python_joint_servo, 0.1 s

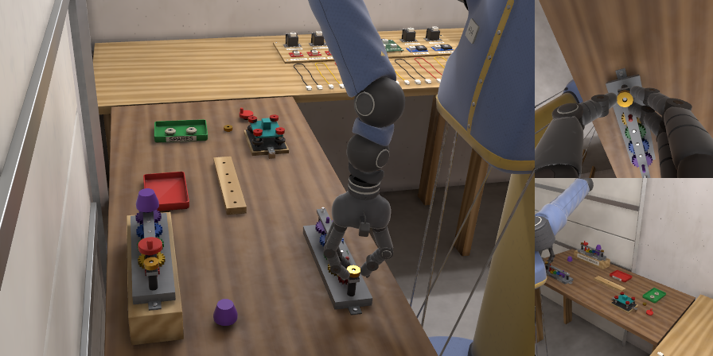R joints 112 -17 -121 106 -49 10 -132, 500 284 91, 0 -1 -100, 96 -29 0, 19, tips 0 -22 177, 15 20 179, -15 18 178. Torso joints 794. Base. Camera 884 1309 915, -17 -85 -50, -98 18 2
arm.servo_j([1.957, -0.295, -2.120, 1.856, -0.850, 0.182, -2.303])
arm.gripper.move(0.019)
arm.move_thumb(0.000, -0.022, 0.177)
arm.move_index(0.015, 0.020, 0.179)
arm.move_middle(-0.015, 0.018, 0.178)
torso.move(0.794)
base.move(0.000, 0.000, 0.000)

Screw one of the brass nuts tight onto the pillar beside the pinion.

arm.servo_j([1.901, -0.266, -2.072, 1.850, -0.930, 0.148, -1.887])
arm.gripper.move(0.003)
arm.move_thumb(0.000, -0.015, 0.175)
arm.move_index(0.015, 0.015, 0.177)
arm.move_middle(-0.015, 0.016, 0.177)
